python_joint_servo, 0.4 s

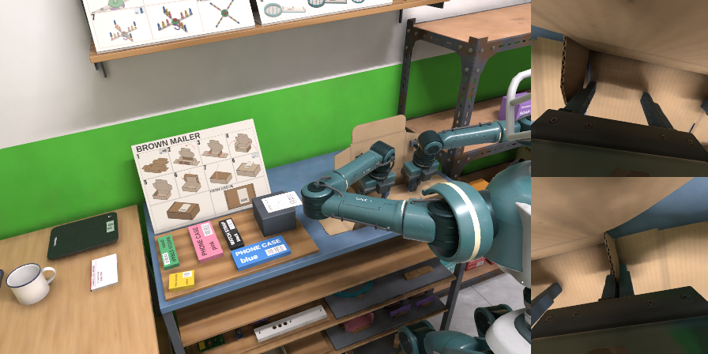R joints 91 8 -95 88 77 -81 74, 478 46 797, 24 3 -97, 14 -99 0, 3. L joints 81 52 -84 114 -103 88 -112, 446 210 796, 15 2 -99, 11 -99 0, 79. Torso joints 247. Base. Camera -559 712 1630, 83 -12 -54, -20 -98 -8
right.servo_j([1.580, 0.133, -1.658, 1.535, 1.351, -1.421, 1.290])
right.gripper.move(0.003)
left.servo_j([1.421, 0.905, -1.462, 1.982, -1.801, 1.543, -1.958])
left.gripper.move(0.079)
torso.move(0.247)
base.move(0.000, 0.000, 0.000)

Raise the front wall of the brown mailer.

right.servo_j([1.573, 0.126, -1.662, 1.515, 1.351, -1.418, 1.276])
right.gripper.move(0.000)
left.servo_j([1.442, 0.882, -1.454, 1.969, -1.779, 1.581, -1.945])
left.gripper.move(0.039)
